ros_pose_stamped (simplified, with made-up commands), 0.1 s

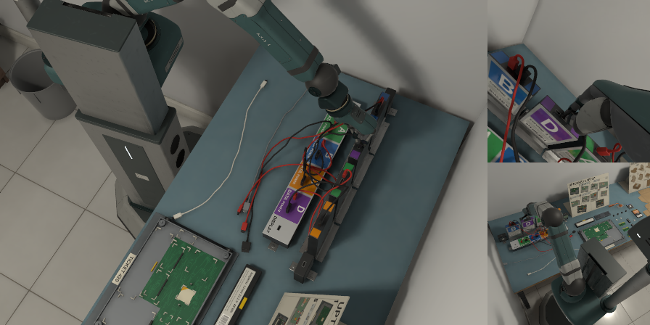R -7 -637 168, -2 6 -100, -9 -99 -5, 0, tips 10 56 118, 14 72 128, 7 45 63. Base. Camera -722 -698 1431, 39 22 -89, 35 -93 -7
pose: {position: {x: -0.0073, y: -0.6369, z: 0.1682}, orientation: {x: -0.999, y: 0.045, z: 0.010, w: 0.027}}
gripper: {position: 0.0000}
thumb: {thumb_x: 0.0104, thumb_y: 0.0565, thumb_z: 0.1184}
index: {index_x: 0.0137, index_y: 0.0716, index_z: 0.1283}
middle: {middle_x: 0.0067, middle_y: 0.0453, middle_z: 0.0631}
base: {forward: 0.0000, left: 0.0000, turn_left: 0.000}

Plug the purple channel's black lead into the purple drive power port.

pose: {position: {x: -0.0042, y: -0.6295, z: 0.1472}, orientation: {x: -0.998, y: 0.040, z: 0.012, w: 0.054}}
thumb: {thumb_x: 0.0215, thumb_y: 0.0872, thumb_z: 0.0948}
index: {index_x: 0.0284, index_y: 0.0042, index_z: 0.0882}
middle: {middle_x: 0.0067, middle_y: 0.0451, middle_z: 0.0629}
